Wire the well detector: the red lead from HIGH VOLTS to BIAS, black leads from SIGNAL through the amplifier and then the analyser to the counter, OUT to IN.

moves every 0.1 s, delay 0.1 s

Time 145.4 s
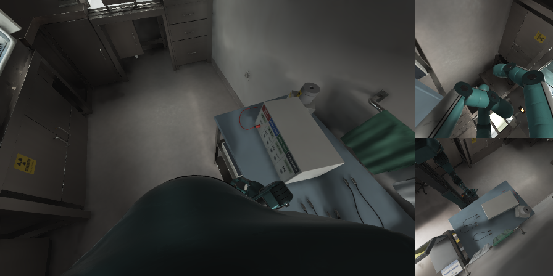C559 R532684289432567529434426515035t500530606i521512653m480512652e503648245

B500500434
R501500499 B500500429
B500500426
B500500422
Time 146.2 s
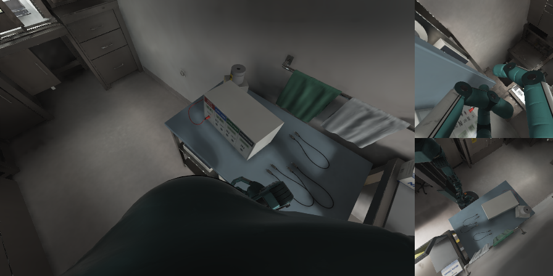C559 R533684289432567529434426515035t500530606i521512653m480512652e503648245

B500500422
B500500425
B500500429
B500500434
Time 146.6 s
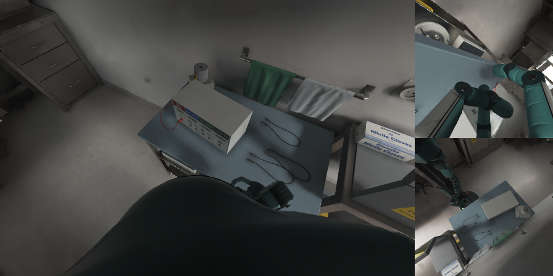C559 R533684289432567529434426515035t500530607i521512653m480512652e503648245

B500500439
B500500445
B500500453
B500500461
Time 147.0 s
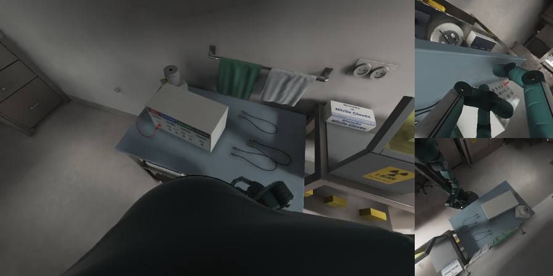C559 R533684289432567530434426515035t500530606i521512653m480512652e503648245

B500500469
R499500501 B500500477
B500500486
hold
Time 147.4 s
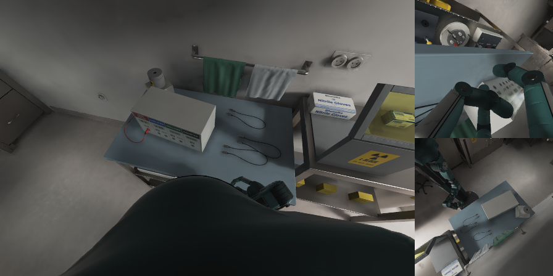C559 R532684290432567529434426515035t500530606i521512653m480512652e503648245

hold
hold
R506505517499500501500 B500500500
R512510535499501502500
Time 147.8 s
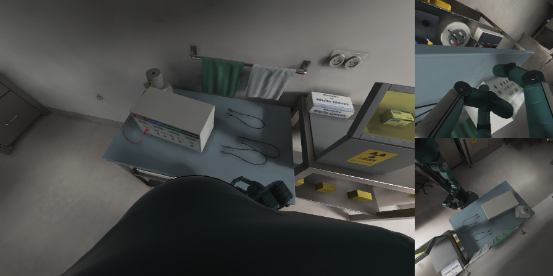C559 R534685293431567529435426515035t500530606i521512653m480512652e506648247

R512512546499501502500
R510512550498501502500
R505510552498501501500
R500507552498502501500
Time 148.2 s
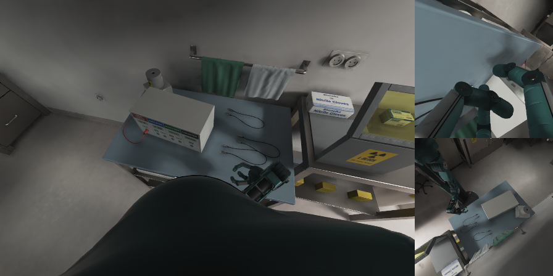C559 R537690314429565528437424518035t500530606i521512653m480512652e516645258

R496506551498502501500
R493505548499502501500
R491503541499501501500
R491502533499501501500
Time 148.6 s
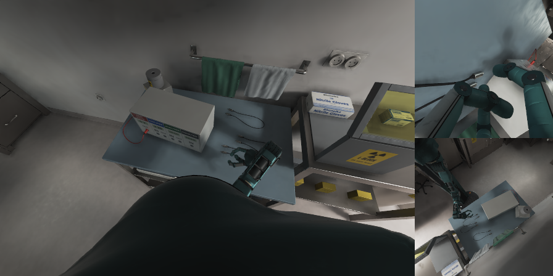C559 R534692334428564527440423521035t500530607i521512653m480512652e523640271

R492501524499501500500
R493500517
R496500509
R499500503
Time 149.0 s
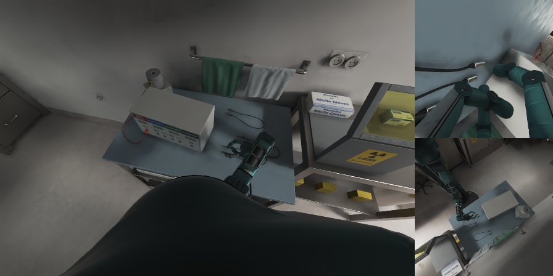C559 R531693342428564527440423523035t500530606i521512653m480512652e524637277

hold
hold
R494509503
R489518505
R491519504
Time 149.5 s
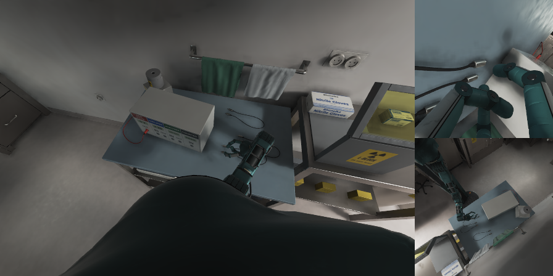C559 R529695344428564527440423522035t500530606i521512653m480512652e523637278

R497515502
R500511500
R500508499
R500505500
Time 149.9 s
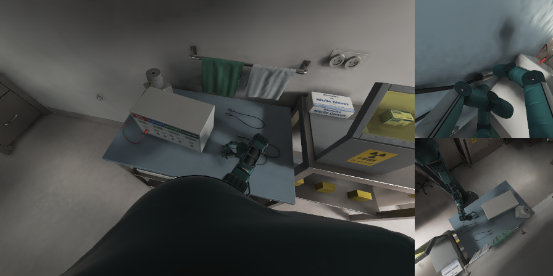C559 R528701344428564527440423522035t500530606i521512653m480512652e523637279

R500503500
R500502500
hold
hold
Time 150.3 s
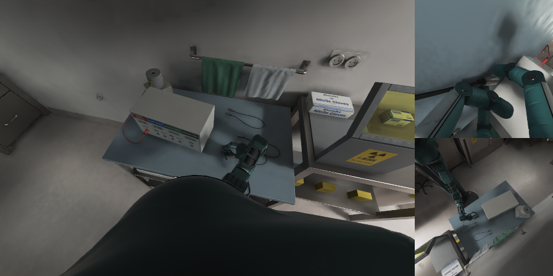C559 R528703344429564527440423522036t500530606i521512653m480512652e523637279

Ri491495500m509495500
Ri483490492m518489490
Ri482489490m518489490
Ri482490489m518490489
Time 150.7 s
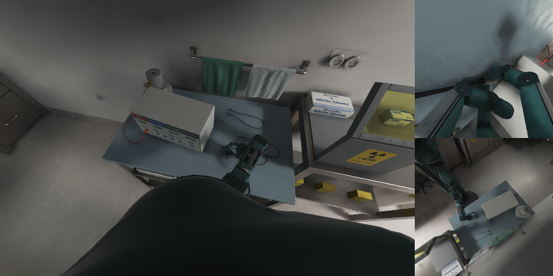C559 R528702344428564527440423522023t500530606i513508650m488507650e523637279

Ri482490488m517490488
hold
hold
Rt500500499
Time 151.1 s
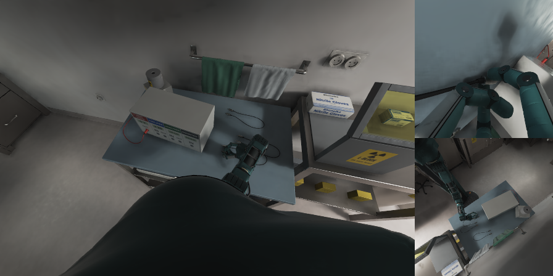C559 R528702344428564527440423522022t500530605i513508650m488507649e523637279

Rt500499498
hold
hold
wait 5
R500497500
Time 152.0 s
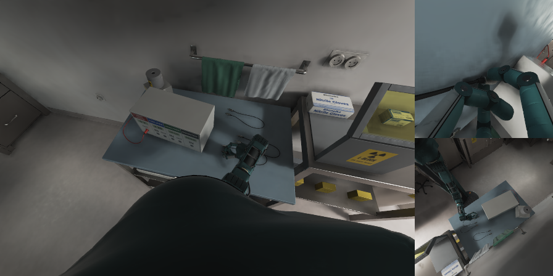C559 R528702344428564527440423522022t500529604i513508650m488507649e523637279

R500492500
R500487500
R500485500
R500486500
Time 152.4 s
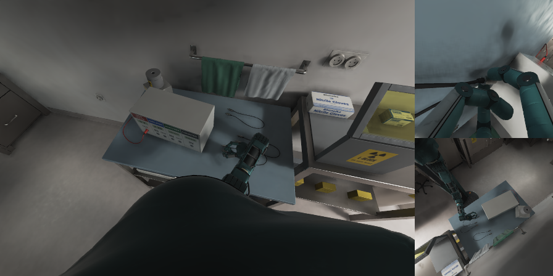C559 R528698344429564527440424523022t500529604i513508650m489507649e522637278

R500487500
R500490500
R500494500
R500497500
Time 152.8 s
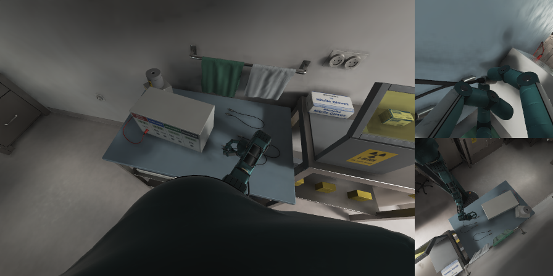C559 R528693344429564527440424523022t500529604i513508650m489507649e522638277

hold
hold
hold
R503495482499500499500
R505490464499500497500
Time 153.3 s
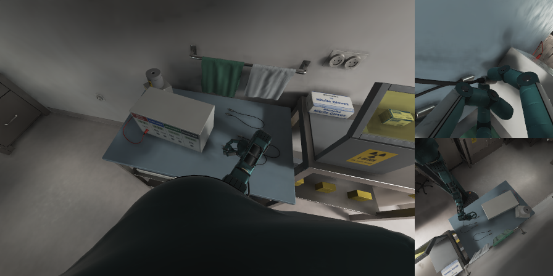C559 R528692341429565527439424523022t500529605i513508650m489507649e521639275

R499487455499501497500
R490488455500502499500
R473495465502503505500
R457502478504504510500
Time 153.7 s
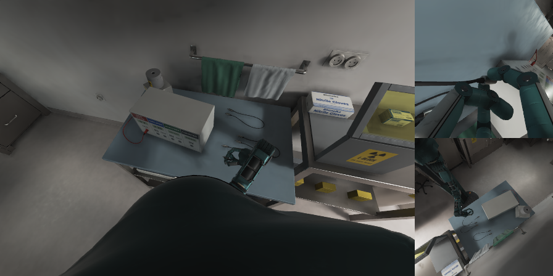C559 R526688325431566529438425524022t500529604i513508650m489507649e512645260

R450503490504506509500
R451501497502508505500
R457498501500508502500
R466496502500507501500
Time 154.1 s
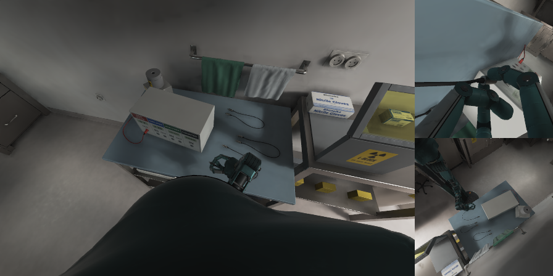C559 R503688321429558540449419528022t500529605i513508650m489507649e502648247

R480493500500505500500
R492490497499502501500
R498493498499500501500
hold
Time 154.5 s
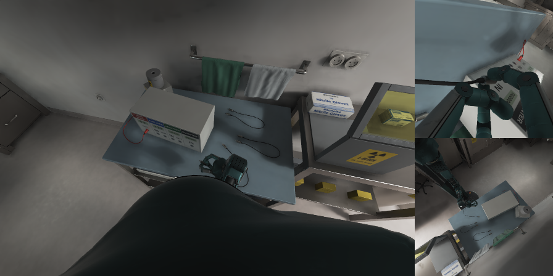C559 R497685321431558543451419531022t500529604i513508650m489507649e500648243

hold
hold
R483499504501500502500
R465498509503501503500
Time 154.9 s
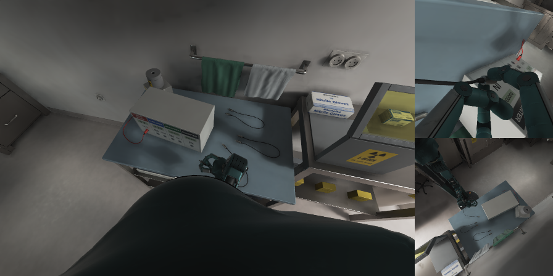C559 R497685321430558542451418531022t500529604i513508650m489507649e499648243

R454497509503502504500
R450495507503503505500
R448493505501505504500
R448491503500507501500
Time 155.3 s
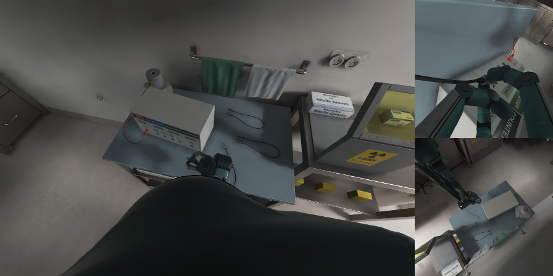C559 R476683324429552547457414529022t500529605i513508650m489507649e499648238

R451490501499509500500
R455488499500509500500
R464487497500507500500
R475488495500504500500
